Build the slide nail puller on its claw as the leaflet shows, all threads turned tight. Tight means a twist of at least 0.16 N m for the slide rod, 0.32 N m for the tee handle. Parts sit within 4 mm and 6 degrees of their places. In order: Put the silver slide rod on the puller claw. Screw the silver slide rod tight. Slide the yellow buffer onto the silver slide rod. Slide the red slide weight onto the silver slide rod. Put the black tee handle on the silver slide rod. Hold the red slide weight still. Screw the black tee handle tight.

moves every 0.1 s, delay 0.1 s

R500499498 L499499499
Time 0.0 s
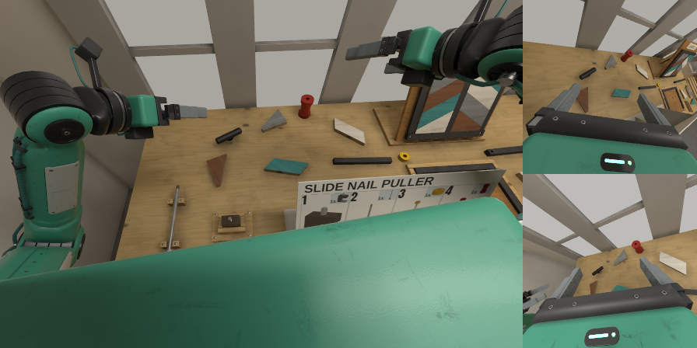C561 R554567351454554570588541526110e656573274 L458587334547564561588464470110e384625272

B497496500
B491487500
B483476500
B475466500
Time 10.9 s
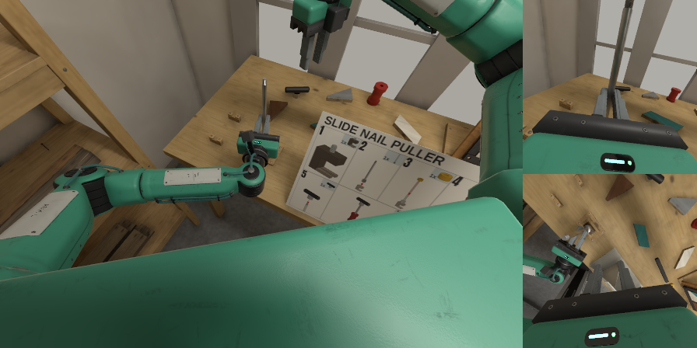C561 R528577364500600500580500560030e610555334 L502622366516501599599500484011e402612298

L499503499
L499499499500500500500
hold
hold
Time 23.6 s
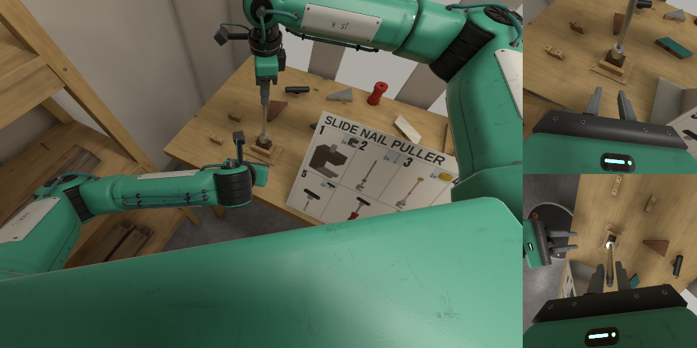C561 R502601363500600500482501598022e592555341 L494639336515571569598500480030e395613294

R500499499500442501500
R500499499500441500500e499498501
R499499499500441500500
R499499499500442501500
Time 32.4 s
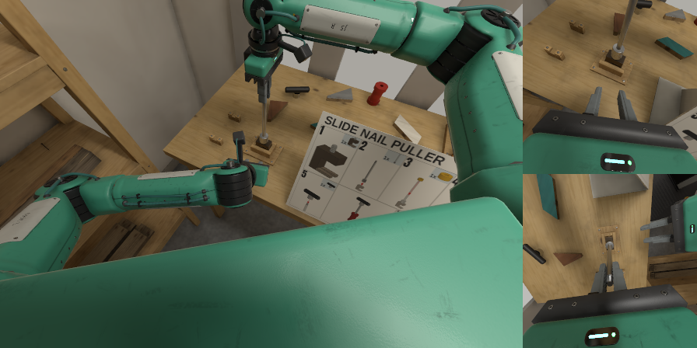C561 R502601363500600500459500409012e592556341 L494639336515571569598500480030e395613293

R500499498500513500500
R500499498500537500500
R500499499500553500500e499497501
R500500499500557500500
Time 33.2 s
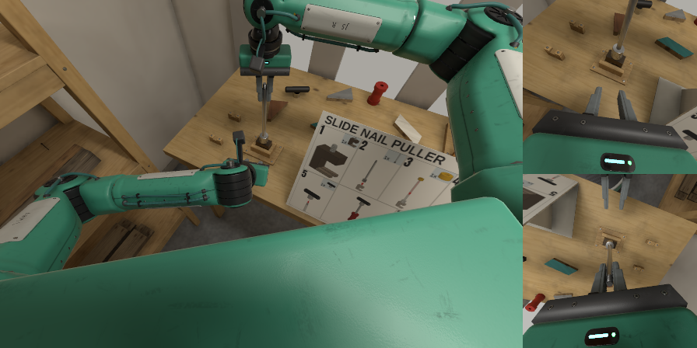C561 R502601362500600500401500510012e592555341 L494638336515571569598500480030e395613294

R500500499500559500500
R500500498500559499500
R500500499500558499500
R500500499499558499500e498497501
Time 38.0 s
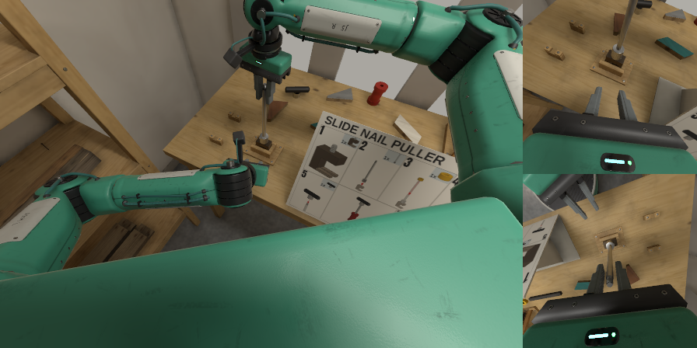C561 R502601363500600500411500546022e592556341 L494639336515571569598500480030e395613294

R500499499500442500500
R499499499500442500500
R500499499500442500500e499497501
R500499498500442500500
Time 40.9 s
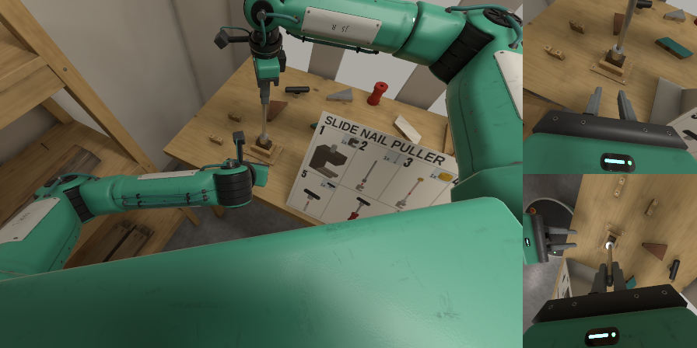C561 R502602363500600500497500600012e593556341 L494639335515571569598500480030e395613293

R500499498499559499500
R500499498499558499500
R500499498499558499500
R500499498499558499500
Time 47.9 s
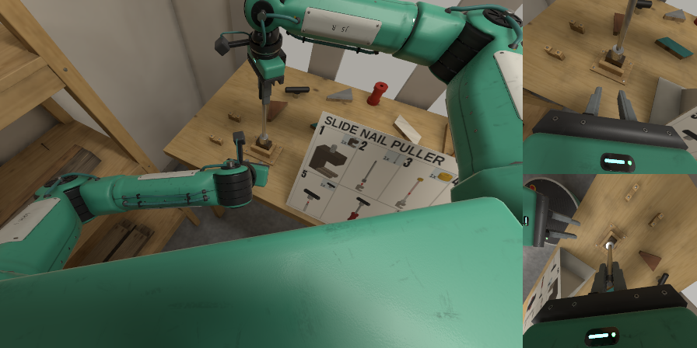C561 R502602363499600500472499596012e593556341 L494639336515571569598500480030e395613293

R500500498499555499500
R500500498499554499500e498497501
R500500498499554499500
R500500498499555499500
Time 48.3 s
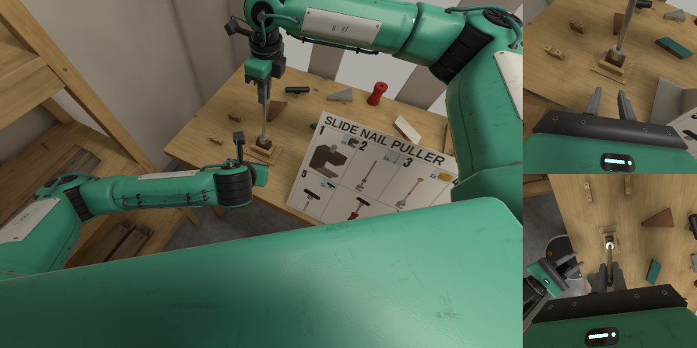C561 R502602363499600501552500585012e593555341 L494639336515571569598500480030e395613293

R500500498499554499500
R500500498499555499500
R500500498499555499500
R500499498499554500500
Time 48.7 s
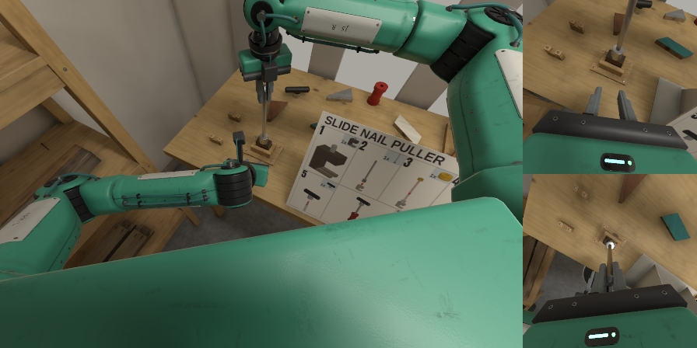C561 R502602363500600501598500519012e592555341 L494639336515571569598500480030e395613293

R500499498499554500500
R500499499499554500500
R500499499499555500500e498498501
R500499498499555499500
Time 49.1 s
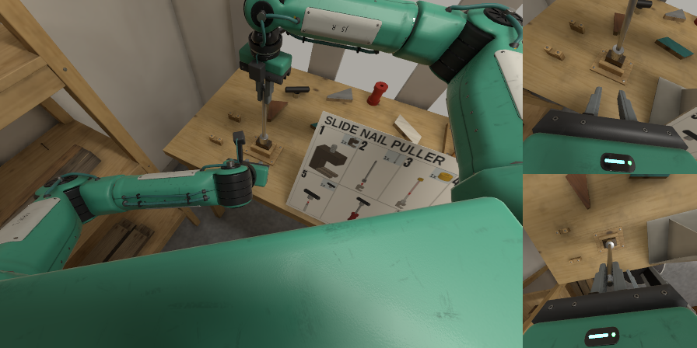C561 R502602363500600500580501441012e593555341 L494639336515571569598500480030e395613293

R500499498499551499500
R500499498499532499500
R500500498499511499500
hold
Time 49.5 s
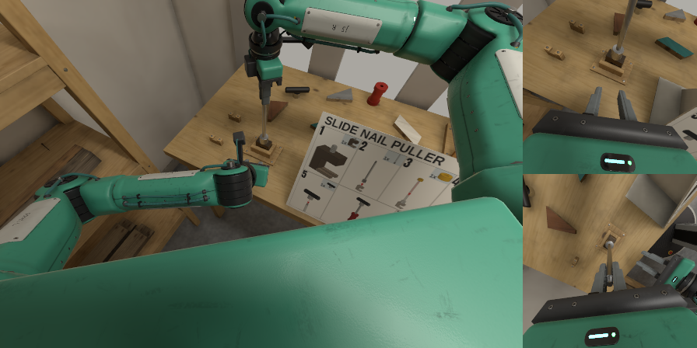C561 R502602363499600500525500403012e593555341 L494639335515571569598500480030e395613293

hold
R501499498499501499540
hold
R500499499
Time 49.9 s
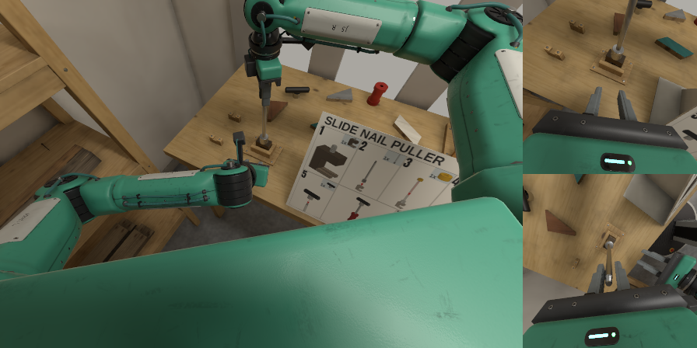C561 R502602362500600500523500403031e593555341 L494639335515571569598500480030e395613293

R499499499500500500500
hold
R500499499
R500493499
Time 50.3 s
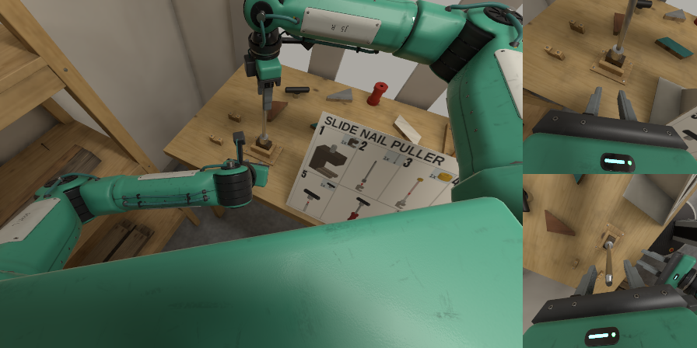C561 R502602362500600500523500403052e592555341 L494639336515571569598500480030e395613293

R500482499
R504471499501499499500
R512463500502497499500
R527465500503493498500
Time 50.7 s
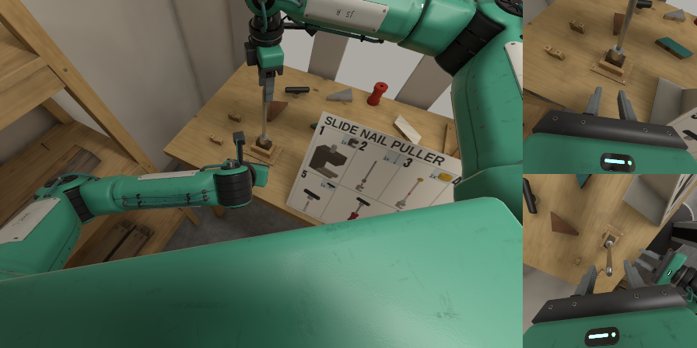C561 R504593363501600501524501403052e593552341 L494639335515571569598500480030e395613293

R543477499504490497500
R553488498505489496500
R557494497506488496500
R556498496506488496500e548500472
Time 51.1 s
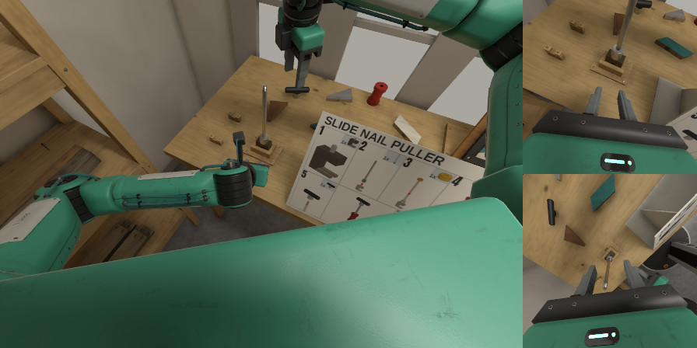C561 R523585363504600508539506408052e606547335 L494639335515571569598500480030e395613293

R556501495506488496500e545500469
R555502494506488496500
R555503493506488496500
R554505492506488496500
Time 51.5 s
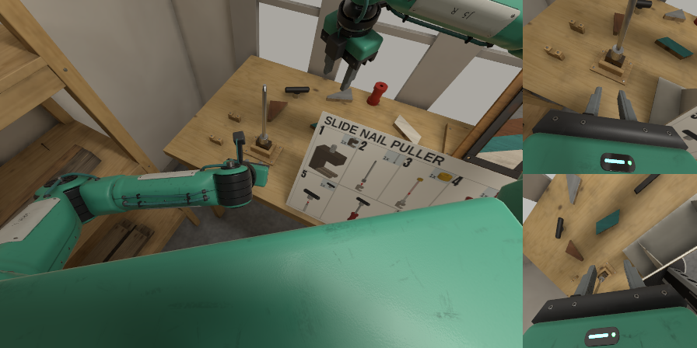C561 R548585361507598519556512418052e627547321 L494639336515571569598500480030e395613293

R554506492506488496500
R553507491506488495500
R553508490506488495500
R553509490506489496500
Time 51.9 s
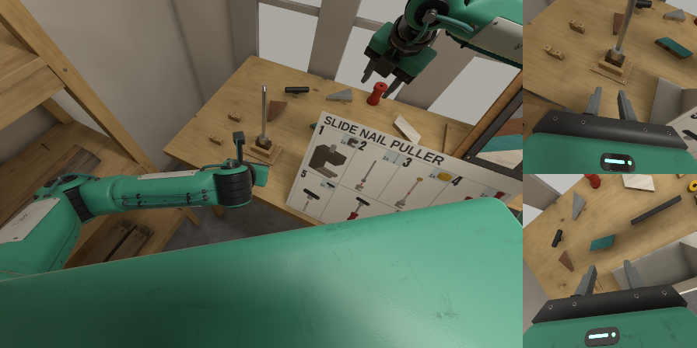C561 R572589358509595530571515431052e645551301 L494639336515571569598500480030e395613294

R552510489506489496500
R552511489506488496500
R551512488506488496500
R551513487506488496500
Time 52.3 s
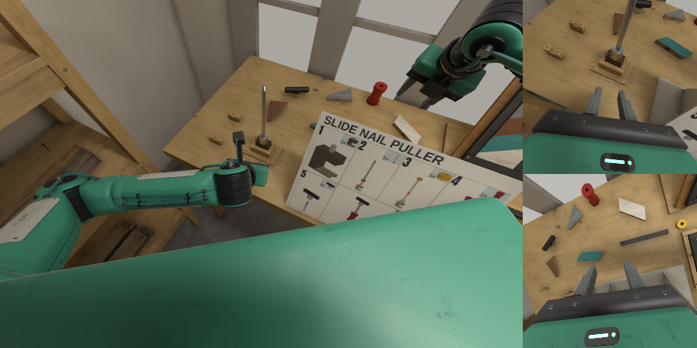C561 R595594354508591540583516446052e658554273 L494639336515571569598500480030e394613294

R550514487506488496500e507503436 Le500501500
R550516487507488496500e503503438
R549517486507488496500e499501442
R549519485506488496500e496500448
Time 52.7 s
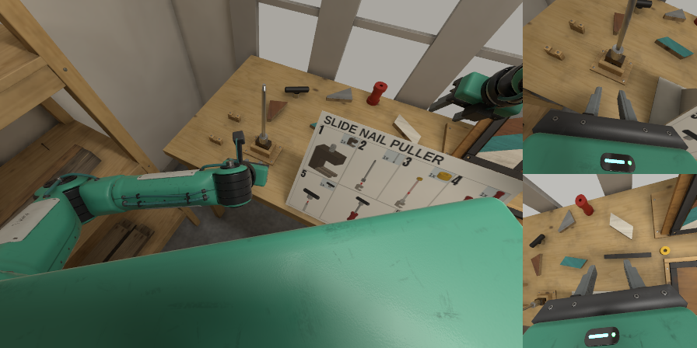C561 R618601349505587550592515464052e661555244 L494639336515571569598500480030e394613294

R547520485506488496500e494500453
R546522484506488496500e492499459
R545523483506488496500e492499465
R543526483507488496500
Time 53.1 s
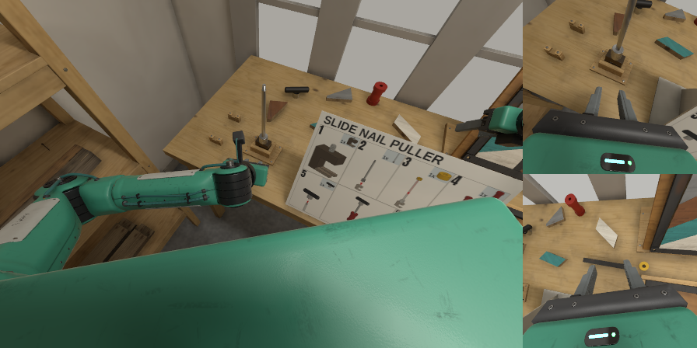C561 R639611343500582557598512483052e658555223 L494639336515571569598500480030e394613294

R540530482507488496500
R536534481506488496500e494505484
R531537480506488496500e494515485
R523540481506488495500e494524487
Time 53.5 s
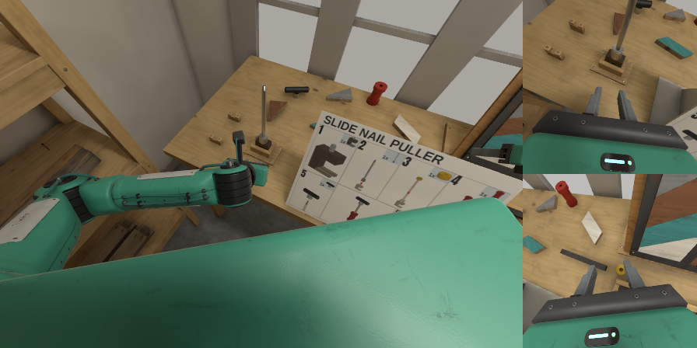C561 R656626336493576565600507502052e655555212 L494639336515571569598500480030e394613294

R512542482506488495500e494528490
R502540485505490496500e494530493
R496531489504492497500e494526494
R494518493502495498500e495518495
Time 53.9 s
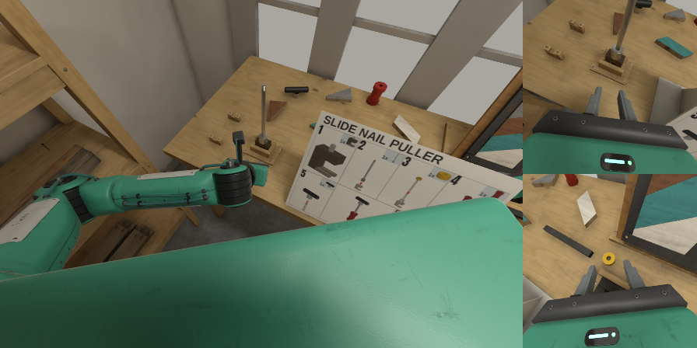C561 R661644329487571569598501518052e652567207 L494639336515571569598500480030e394613294

R496507496e498509499
Re500502501
hold
hold
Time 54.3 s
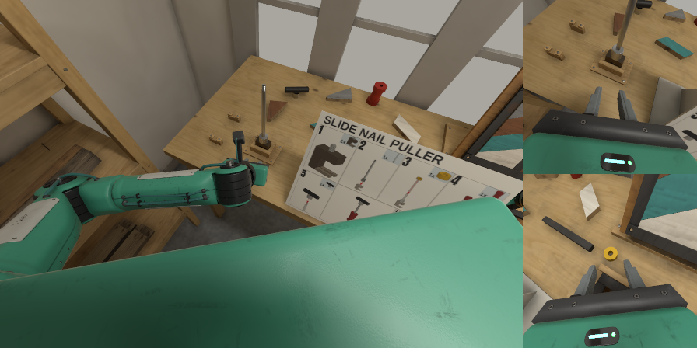C561 R660647328485570570598500521052e651572206 L494639336515571569598500480030e394613294

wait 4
R499498499
hold
hold
hold
R498502508501499501500
R498507517502499501500
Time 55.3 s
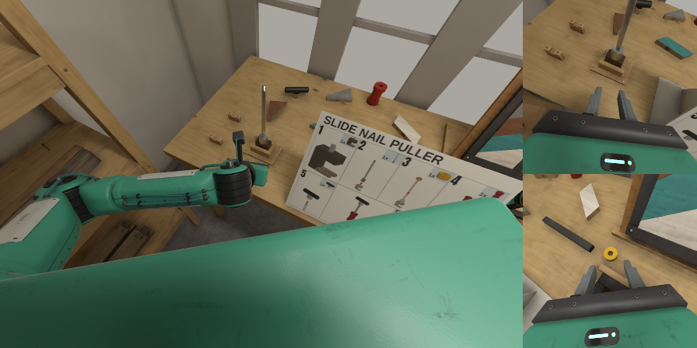C561 R659647329485570570598500521052e651572206 L494639336515571569598500480030e394613294

R497514521
R495518521
R495516518
R496513513
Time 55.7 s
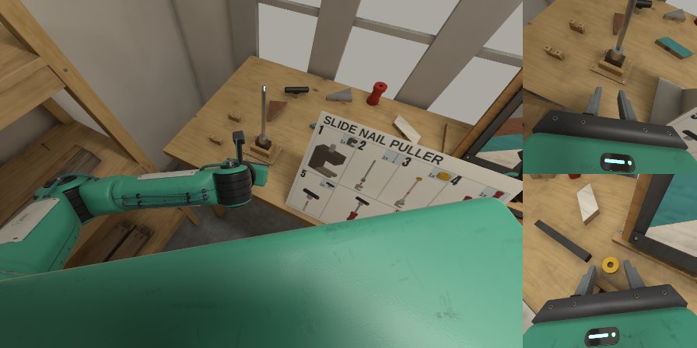C561 R658654338484569570598500522052e654575215 L494639336514571569598500480030e394613294

R497507506
hold
hold
R499500499500499500492
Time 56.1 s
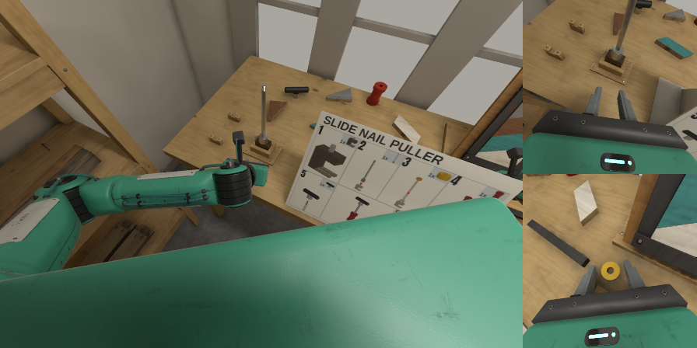C561 R657657341484569571598500522052e655576220 L494639336515571569598500480030e394613294

R499501501
hold
hold
hold
hold
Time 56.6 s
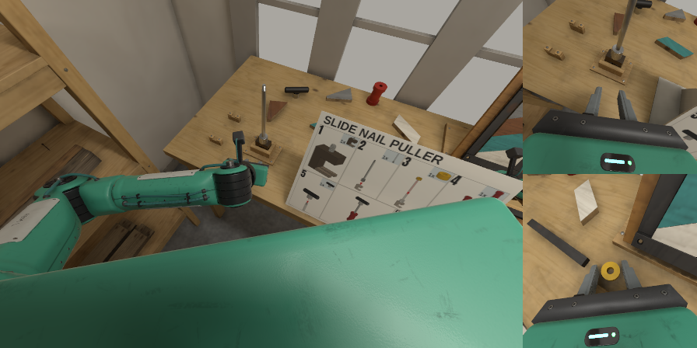C561 R657658341484569570597500523044e655577221 L494639336515571569598500480030e394613294

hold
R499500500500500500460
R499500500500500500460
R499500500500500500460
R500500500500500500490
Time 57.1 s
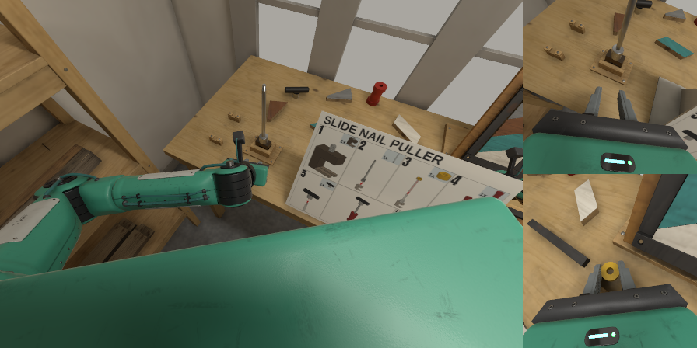C561 R657658342484569570597500523031e655576221 L494639336515571569598500480030e394613294

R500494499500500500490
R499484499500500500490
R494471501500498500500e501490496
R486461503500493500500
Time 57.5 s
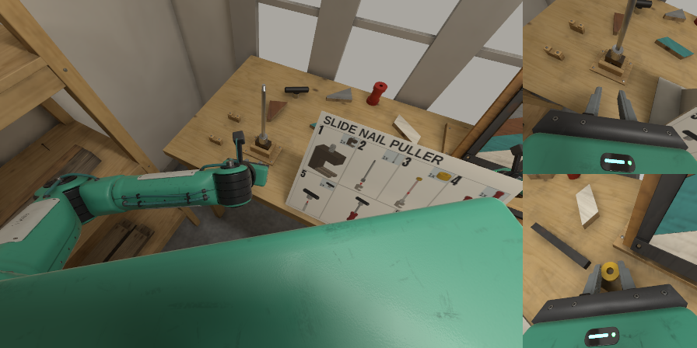C561 R657653342483569570597500523031e655575220 L494639336514571569598500480030e394613294

R479456505501489500500
R472455507501487500500e501494500
R467456508500487500500e502495504
R463458509500487500500e503495508
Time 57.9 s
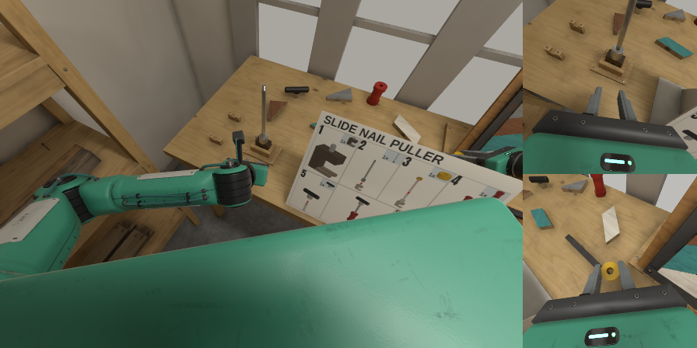C561 R647635344472569567592500538031e656570218 L494639336515571569598500480030e394613294

R460461509500486500500e504495512
R458463509500486501500e505495515
R457465509500487501500e505497518
R455468509500487500500
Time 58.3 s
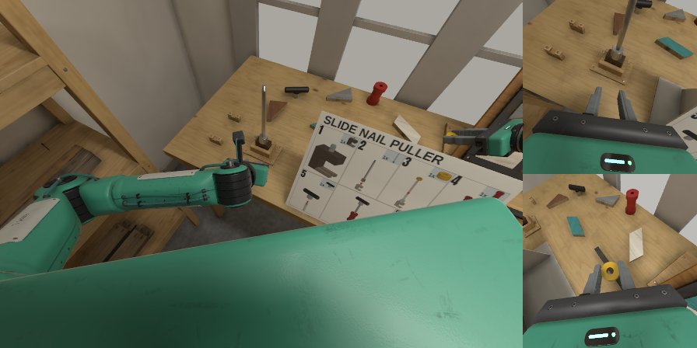C561 R630618348459569559583500556031e657568222 L494639336514571569598500480030e394613294

R454469509500486500500
R453471508500486501500
R452473508501487501500e505494529
R451474508501487500500e504494533
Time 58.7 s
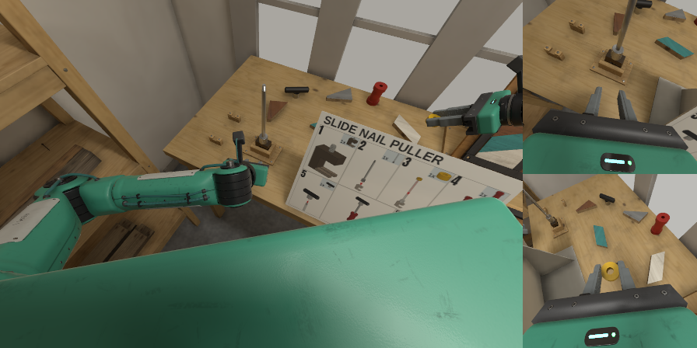C561 R610605352448569550569500572031e660565233 L494639336514571569598500480030e394613294

R451476508500487500500e503494537
R450477508500487500500
R449479508500486500500
R449481508500486500500
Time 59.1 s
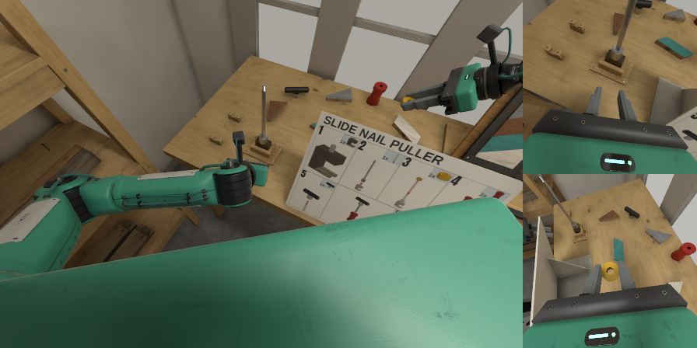C561 R588596356439570539553500584031e661562248 L494639336514571569598500480030e394613294

R449483508500487501500
R448484507500487501500
R448485507501487500500
R447487507501487500500
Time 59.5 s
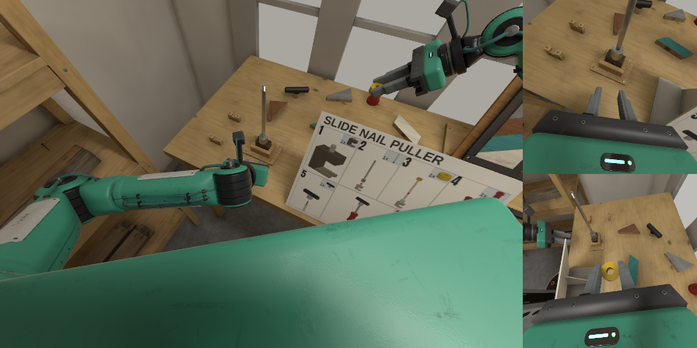C561 R565589360433569525535500594031e659555269 L494639336514571569598500480030e394613294

R447489508500487500500e481481551
R447490508500487500500
R447491507500487500500
R447494506500487501500
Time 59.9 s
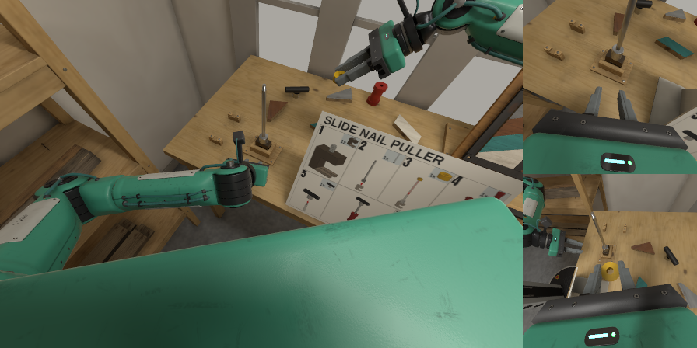C561 R542584363429570511515500599031e651547291 L494639336514571569598500480030e395613293

R449497506501487501500e467488546
R451500506501488500500
R458502505500490500500
R468505503500492500500
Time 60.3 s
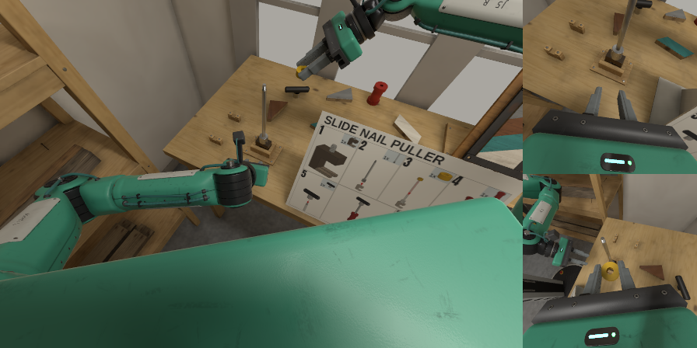C561 R521584366428570497496500600031e637541311 L494639336514571569598500480030e395613293

R480504501501495500500
R492501499
R498499498500500501500
hold
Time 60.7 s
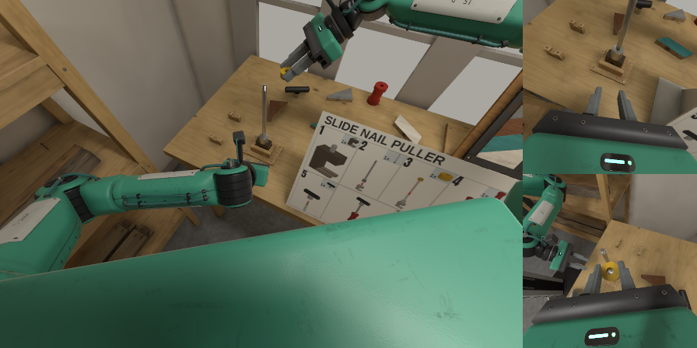C561 R514585367429570493490500599031e630542318 L494639336514571569598500480030e395613293

hold
hold
R490500496
R481500492
R474501490
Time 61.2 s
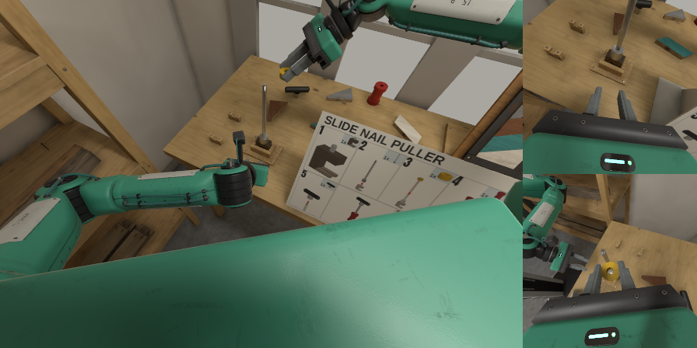C561 R512586367428569492490500599031e629542319 L494639336514571569598500480030e395613293

R472501490
R476502491e484494512
R483502492
R491500495
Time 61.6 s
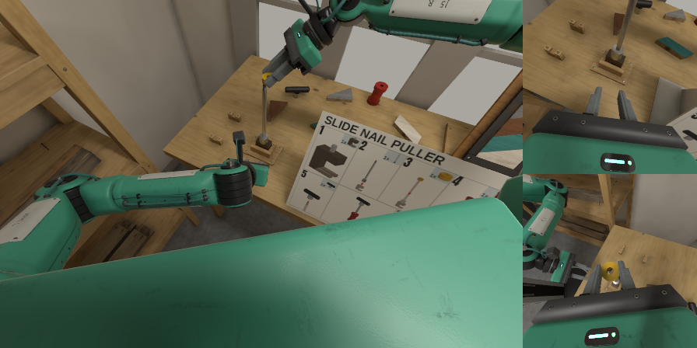C561 R502587363428569492490500599031e623540324 L494639336515571569598500480030e395613293

hold
hold
hold
hold
hold
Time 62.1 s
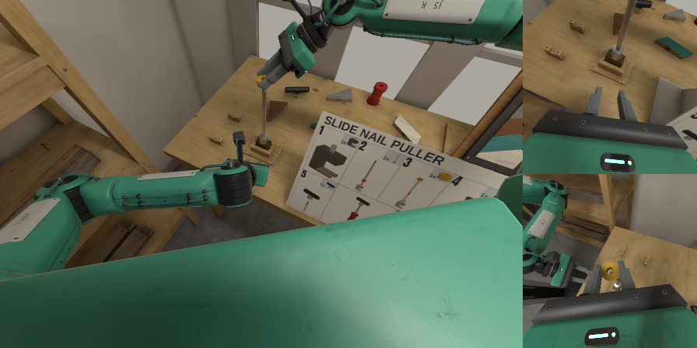C561 R499587362428569492490500599031e622540325 L494639336515571569598500480030e395613293

hold
R499500498
R499501498
R499502499
R499503499
R499503499
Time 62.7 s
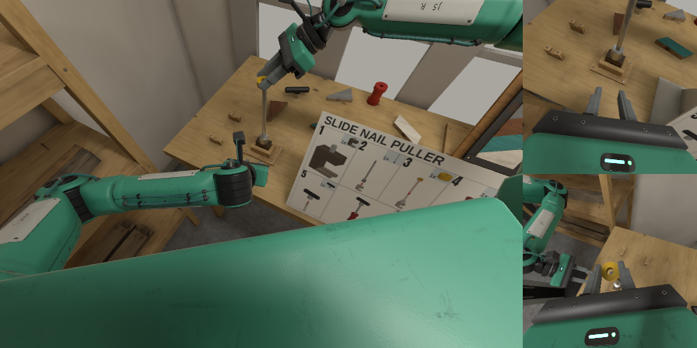C561 R499588362428569492490500599031e622540325 L494639336515571569598500480030e395613293

R499503498
R499503498
R499503498
R499504499
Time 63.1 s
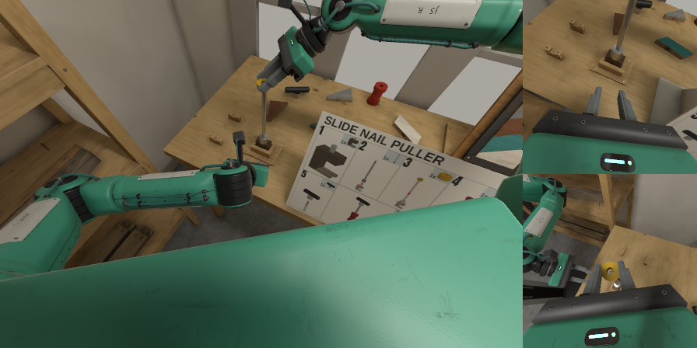C561 R499590362428569493490500599031e621541325 L494639336515571569598500480030e395613293

R499504499
R499504499
R499504498
R499499498
